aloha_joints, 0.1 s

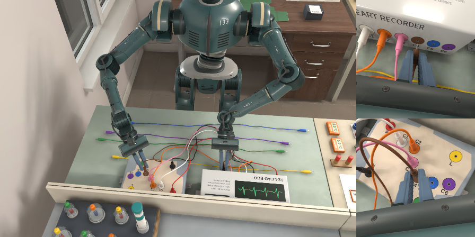R joints 61 45 -73 75 84 -42 -19, 625 -224 84, 48 42 -76, 66 -75 0, 11. L joints 83 22 -124 94 19 -60 -68, 570 101 45, 77 1 -64, 1 -100 -2, 10. Torso joints 489. Base. Camera 1301 48 1145, -66 -12 -74, -13 99 -4
[1.441, 0.387, -2.159, 1.642, 0.324, -1.055, -1.183, 0.09, 1.065, 0.791, -1.277, 1.312, 1.468, -0.734, -0.334, 0.10, 0.489, 0.000, 0.000, 0.000]

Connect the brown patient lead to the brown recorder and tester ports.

[1.442, 0.382, -2.157, 1.623, 0.329, -1.040, -1.191, 0.00, 1.053, 0.788, -1.276, 1.308, 1.466, -0.720, -0.340, 0.00, 0.489, 0.000, 0.000, 0.000]
